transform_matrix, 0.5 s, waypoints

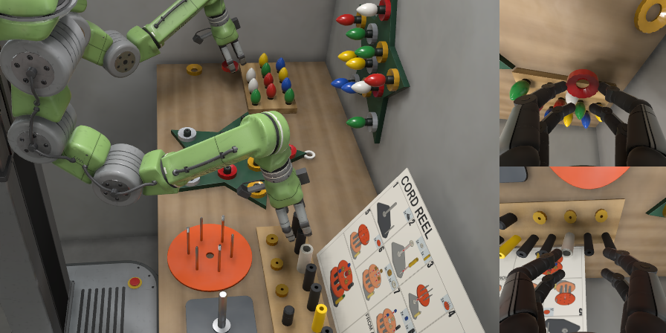R 541 -269 972, 34 0 -94, 0 100 0, 61, tips 18 -38 147, 18 38 147, -18 38 147, -18 -38 146. L 483 416 929, 34 6 -94, -18 98 0, 44, tips 18 29 147, 18 -30 147, -18 -19 144, -18 18 144. Base. Camera 292 -1079 1879, 13 73 -67, 99 -12 6
right matrix: -0.940 0.002 0.340 0.541 0.003 1.000 0.001 -0.269 -0.340 0.002 -0.940 0.972; gripper: 0.061; thumb: 0.018 -0.038 0.147; index: 0.018 0.038 0.147; middle: -0.018 0.038 0.147; ring: -0.018 -0.038 0.146
left matrix: -0.924 -0.178 0.337 0.483 -0.167 0.984 0.063 0.416 -0.343 0.002 -0.939 0.929; gripper: 0.044; thumb: 0.018 0.029 0.147; index: 0.018 -0.030 0.147; middle: -0.018 -0.019 0.144; ring: -0.018 0.018 0.144
base: 0.000 0.000 0.000

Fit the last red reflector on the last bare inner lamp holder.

right matrix: -0.941 0.002 0.340 0.541 0.003 1.000 0.002 -0.270 -0.340 0.003 -0.941 0.971; thumb: 0.018 -0.039 0.147
left matrix: -0.812 -0.506 0.291 0.514 -0.476 0.862 0.173 0.299 -0.339 0.002 -0.941 0.947; gripper: 0.028; thumb: 0.018 0.015 0.144; index: 0.018 -0.011 0.142; middle: -0.018 -0.012 0.142; ring: -0.018 0.011 0.142
